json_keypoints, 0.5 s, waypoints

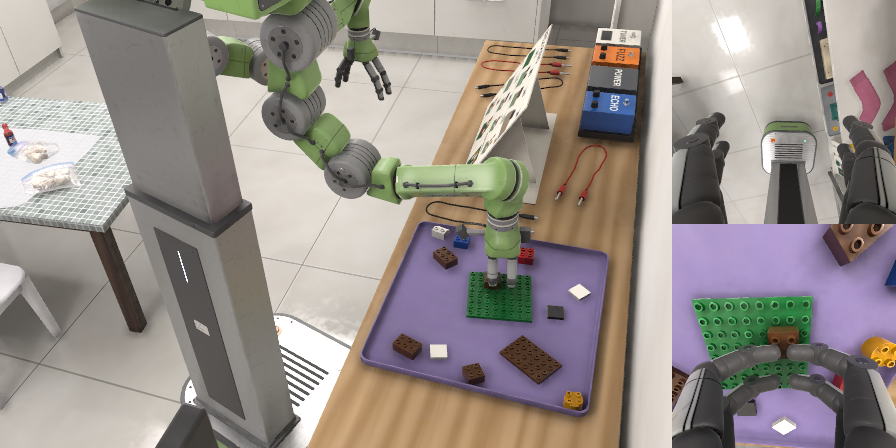R 176 -590 30, 3 -5 -100, 90 44 0, 6, tips 18 -11 128, 18 11 128, -18 12 131, -18 -12 131. L 579 53 108, 0 0 -100, 0 -100 0, 126, tips 18 74 147, 18 -74 147, -18 -74 147, -18 74 147. Base. Camera -808 -1023 1068, 58 51 -64, 61 -79 -9
{"right": {"points": [172.8, -583.4, 149.5, 164.5, -595.5, 29.8, 187.5, -584.2, 29.7], "thumb": [18.4, -10.8, 127.9], "index": [18.4, 10.8, 127.9], "middle": [-18.4, 12.2, 130.8], "ring": [-18.4, -12.3, 130.8]}, "left": {"points": [579.6, 52.9, 227.5, 579.5, -20.3, 107.6, 579.4, 125.8, 107.4], "thumb": [18.4, 74.0, 146.6], "index": [18.4, -74.1, 146.5], "middle": [-18.4, -74.1, 146.5], "ring": [-18.4, 74.1, 146.5]}, "base": [0.0, 0.0, 0.000]}

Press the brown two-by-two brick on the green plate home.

{"right": {"points": [174.0, -583.1, 131.7, 166.7, -591.8, 11.7, 186.0, -582.3, 11.8], "thumb": [18.4, -9.7, 128.9], "index": [18.4, 7.3, 127.8], "middle": [-18.4, 5.2, 127.7], "ring": [-18.4, -5.3, 127.7]}}
